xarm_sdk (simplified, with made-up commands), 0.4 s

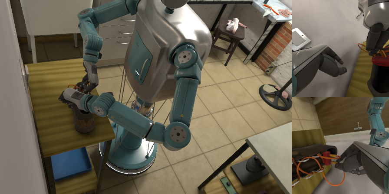R 416 78 191, 55 10 -83, -24 97 -4, 0, tips 14 37 124, 16 54 126, 6 45 63. L 493 147 207, 22 -32 -92, -66 65 -39, 6, tips 15 -32 124, 15 -62 126, 7 -43 74. Base. Camera 604 781 1010, -42 -54 -73, -89 38 23
right.set_servo_cartesian([416.4, 78.1, 190.7, -177.2, 34.2, -164.6])
right.set_gripper_position(0)
right.move_thumb(13.9, 37.0, 124.4)
right.move_index(16.2, 54.2, 125.7)
right.move_middle(6.3, 44.5, 63.3)
left.set_servo_cartesian([493.0, 146.9, 206.7, -157.2, -3.8, -136.2])
left.set_gripper_position(52)
left.move_thumb(14.8, -31.9, 124.2)
left.move_index(15.4, -62.0, 125.8)
left.move_middle(6.5, -43.5, 74.2)
base.move(0.0, 0.0, 0.0)

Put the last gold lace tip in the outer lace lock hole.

right.set_servo_cartesian([416.8, 78.1, 185.6, -177.0, 33.9, -164.6])
right.move_thumb(16.1, 48.0, 120.4)
right.move_index(18.2, 42.0, 121.3)
right.move_middle(6.3, 44.6, 63.2)
left.set_servo_cartesian([493.2, 147.0, 206.5, -157.2, -3.8, -136.2])
left.set_gripper_position(59)
left.move_thumb(15.0, -32.5, 124.3)
left.move_index(15.7, -61.5, 125.8)
left.move_middle(6.5, -43.5, 73.7)
base.move(-0.1, 0.1, 0.0)
